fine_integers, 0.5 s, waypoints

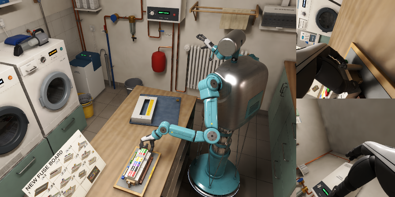R 529 -257 1295, 97 -11 -22, 25 32 91, 96, tips 15 -12 123, 21 106 124, 4 106 125. L 162 657 902, -20 37 -91, -88 -47 0, 28, tips 16 -16 124, 16 -76 125, 5 -40 64. Base. Camera -614 1225 2014, 64 -50 -58, -63 -78 -3
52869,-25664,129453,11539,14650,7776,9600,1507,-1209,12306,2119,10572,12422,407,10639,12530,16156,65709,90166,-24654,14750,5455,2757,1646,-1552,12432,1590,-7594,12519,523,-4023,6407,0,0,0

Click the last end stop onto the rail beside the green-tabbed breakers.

52862,-25696,129436,11543,14647,7780,9600,1500,-1198,12308,2123,10560,12426,403,10630,12534,16132,65647,93187,-24629,14743,5449,3499,1600,-853,12438,1521,-8358,12532,522,-4074,6602,22,-65,-4
